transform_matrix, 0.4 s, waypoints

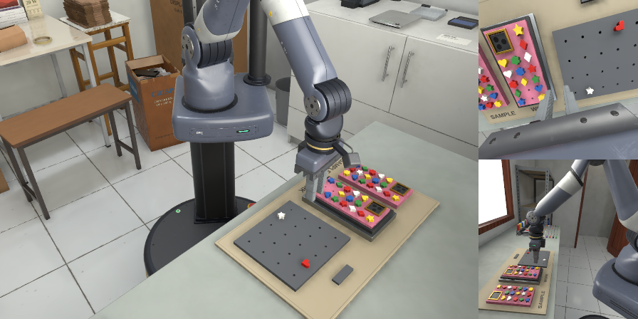R 457 222 889, 0 0 -100, 69 -73 0, 22. Base. Camera 1116 5 1470, -80 6 -59, 8 100 -1
matrix: 0.726 0.688 -0.002 0.457 0.688 -0.726 0.003 0.222 0.001 -0.003 -1.000 0.889; gripper: 0.022
base: 0.000 0.000 0.000

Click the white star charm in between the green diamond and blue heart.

matrix: 0.688 0.726 0.003 0.474 0.726 -0.688 0.004 0.156 0.005 0.000 -1.000 0.878
